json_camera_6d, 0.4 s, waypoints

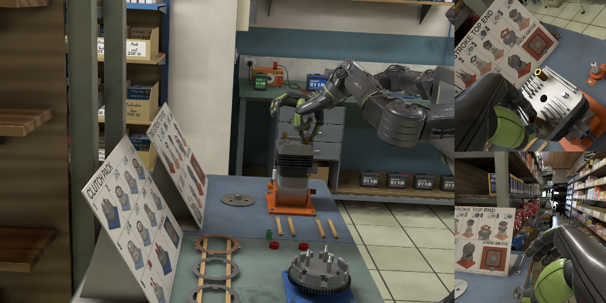R 196 -125 1949, -52 74 -43, -83 -56 3, 47, tips 15 16 124, 21 78 126, 4 78 126, -13 78 122, -28 80 109. L 232 -41 1613, -5 96 27, 96 12 -27, 1, tips 15 -35 124, 16 -57 125, 7 -44 72, -10 -40 64, -21 -39 58. Base. Camera 611, 5 -96 -27
{"right": {"position": [0.196, -0.125, 1.949], "rotation": [0.222, -0.370, -0.902, -0.828, -0.560, 0.026], "gripper": 0.047, "thumb": [0.015, 0.016, 0.124], "index": [0.021, 0.078, 0.126], "middle": [0.004, 0.078, 0.126], "ring": [-0.013, 0.078, 0.122], "little": [-0.028, 0.080, 0.109]}, "left": {"position": [0.232, -0.041, 1.613], "rotation": [0.291, -0.242, 0.926, 0.956, 0.123, -0.268], "gripper": 0.001, "thumb": [0.015, -0.035, 0.124], "index": [0.016, -0.057, 0.125], "middle": [0.007, -0.044, 0.072], "ring": [-0.010, -0.040, 0.064], "little": [-0.021, -0.039, 0.058]}, "base": [0.000, 0.000, 0.000]}

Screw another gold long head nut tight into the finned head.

{"right": {"position": [0.196, -0.125, 1.949], "rotation": [0.223, -0.370, -0.902, -0.828, -0.561, 0.026], "gripper": 0.047, "thumb": [0.015, 0.016, 0.124], "index": [0.021, 0.077, 0.126], "middle": [0.004, 0.078, 0.126], "ring": [-0.013, 0.078, 0.122], "little": [-0.028, 0.080, 0.109]}, "left": {"position": [0.233, -0.041, 1.613], "rotation": [0.890, -0.082, 0.449, 0.454, 0.262, -0.852], "gripper": 0.000, "thumb": [0.018, -0.057, 0.115], "index": [0.020, -0.035, 0.115], "middle": [0.007, -0.044, 0.067], "ring": [-0.009, -0.040, 0.059], "little": [-0.021, -0.040, 0.054]}, "base": [0.000, 0.000, 0.000]}
